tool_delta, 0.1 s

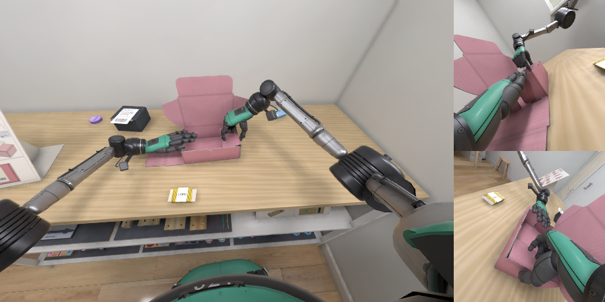R 27 417 447, -8 100 -1, -99 -8 -9, 32, tips 15 14 124, 15 77 125, 6 43 74, -10 40 66, -22 39 59. L -185 484 412, 61 79 11, -74 61 -27, 28, tips 47 -106 74, 26 -143 97, 4 -153 102, -17 -143 100, -40 -122 85. Base. Head -8 43. Camera 488, 1 74 67, 100 -1 0

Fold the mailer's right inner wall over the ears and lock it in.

R499501502500500500480t501515498i501488499m500500498r500500498l501500497 L500508509497500500504t505503505i500500500m500500500r500498497l499503503 B500500500 E500500
